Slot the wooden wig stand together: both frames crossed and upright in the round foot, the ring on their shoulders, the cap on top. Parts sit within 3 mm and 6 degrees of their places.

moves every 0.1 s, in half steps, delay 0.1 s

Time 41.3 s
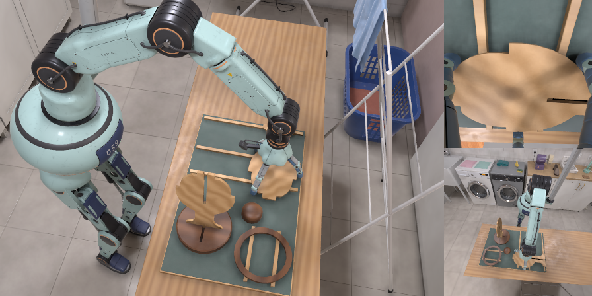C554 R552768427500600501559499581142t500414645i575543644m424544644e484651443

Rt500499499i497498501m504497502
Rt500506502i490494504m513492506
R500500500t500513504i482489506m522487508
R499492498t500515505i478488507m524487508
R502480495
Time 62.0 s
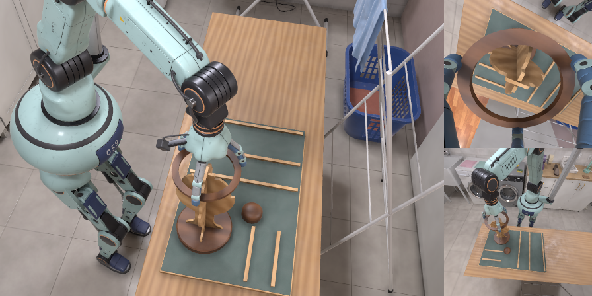C554 R505697381501600501526499597142t500417645i570539647m430539647e440617438

hold
Rt500510504i483492505m517492505
R500502500
R500510500
R501518502502500499500
R501530502
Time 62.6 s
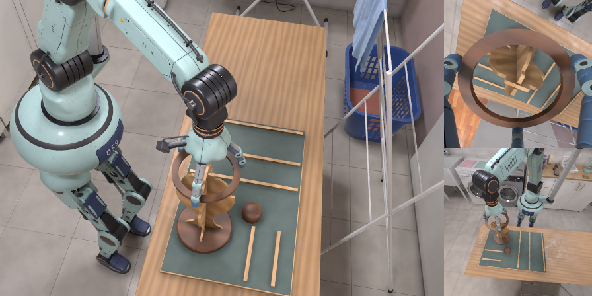C554 R505699381501600501526499597142t500417645i570539647m430539647e441617437

R500540500
R500544500
R500544500
R500542500
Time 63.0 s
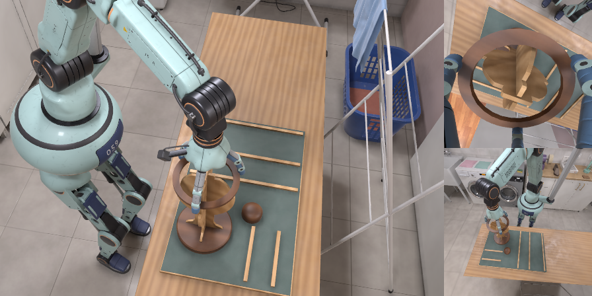C554 R505708381501600501526498597142t500417645i570539647m430539647e443619436

R500538500
R500532500
R500526500
R500520500
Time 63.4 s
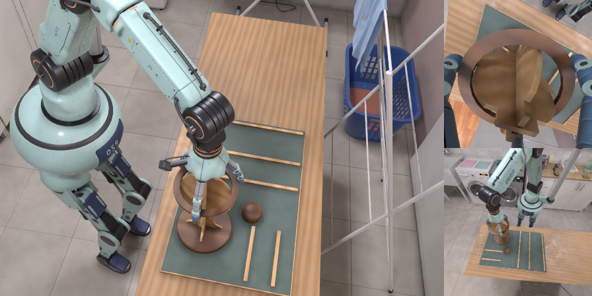C554 R505716381501600501526498597142t500417645i570539647m430539647e444620434

R500516500
R501512502
R500508500
R500504500
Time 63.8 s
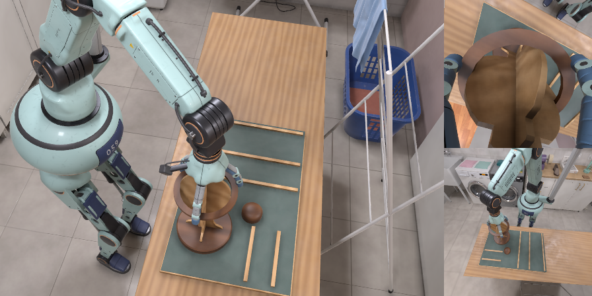C554 R505719381501600501526498597142t500417645i570539647m430539647e445620434

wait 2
Rt500508503i487494504m513495504
Rt500503501i496498502m504498502
Rt500499500i501501500m499501500
Rt500497499i503502499m497501499
Rt500495498i504502498m496502498
Rt500492495i508505494m492505494
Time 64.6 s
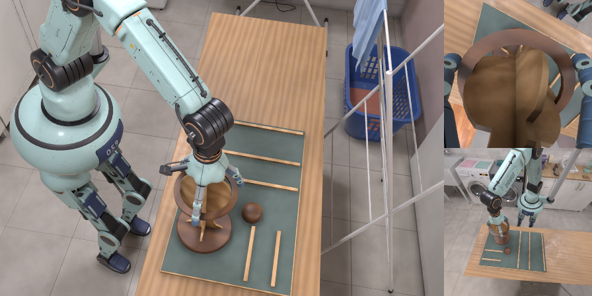C554 R505719381501600501526499597142t500413644i573541646m427541646e445620434

Rt500494496i506504495m494505495
Rt500498498i504503497
hold
Rt500501501
hold
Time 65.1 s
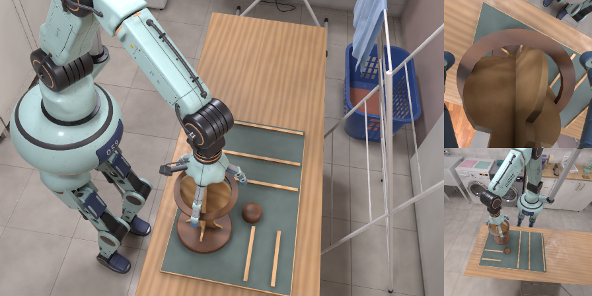C554 R505719381501600501526498597142t500409641i579545641m421546641e445620434

hold
R500480500t500507504i494497504m504498503
R504456500t500513505i489494505m509495505
R519436503i489494505
R537428504500504500500t500508503i491495503m509495504
